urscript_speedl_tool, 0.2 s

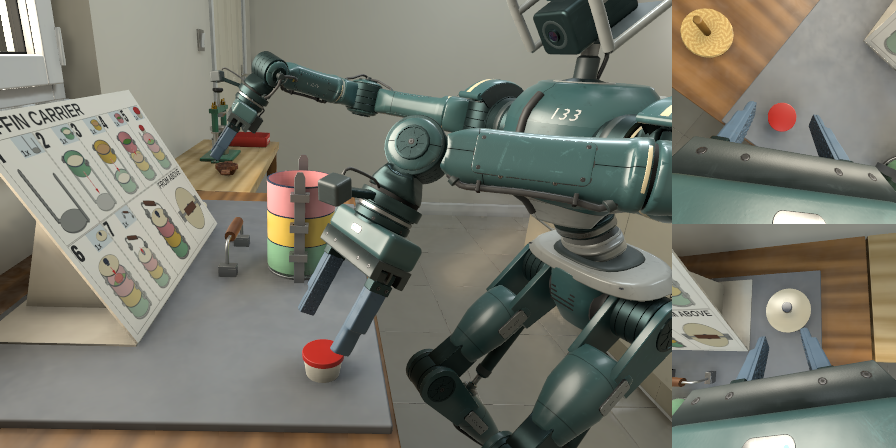R -252 203 996, -55 83 -13, -22 1 98, 45. L -1 271 432, -44 87 -22, -45 0 89, 75. Base. Camera 349, 1 34 94, 100 -4 0

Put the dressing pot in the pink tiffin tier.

speedl(in_tool([-0.002, 0.077, 0.021, -0.03, 0.00, 0.08]), a=5) # right
rq_move(150) # right
speedl(in_tool([0.000, 0.000, 0.000, 0.00, 0.00, 0.00]), a=5) # left
rq_move(81) # left
set_base([0.000, 0.000, 0.00])
